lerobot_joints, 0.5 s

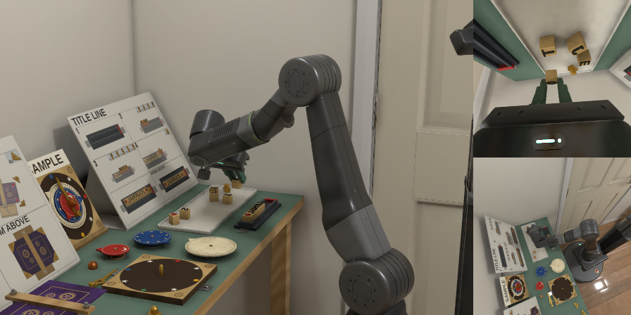R joints 25 30 84 -48 65 100, 462 -399 63, -16 -66 -73, 97 -23 0, 21. Torso joints 204. Base. Camera -9 1354 584, 25 -94 -25, -97 -26 0
{"j1.pos": 24.8, "j2.pos": 30.5, "j3.pos": 84.2, "j4.pos": -47.7, "j5.pos": 64.6, "j6.pos": 99.8, "grip.pos": 19, "t1.pos": 203.7, "forward.pos": 0.0, "left.pos": 0.0, "turn_left.pos": 0.0}

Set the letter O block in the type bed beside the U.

{"j1.pos": 21.2, "j2.pos": 17.9, "j3.pos": 100.9, "j4.pos": -49.7, "j5.pos": 60.7, "j6.pos": 102.0, "grip.pos": 0, "t1.pos": 203.6, "forward.pos": 0.0, "left.pos": 0.0, "turn_left.pos": 0.0}
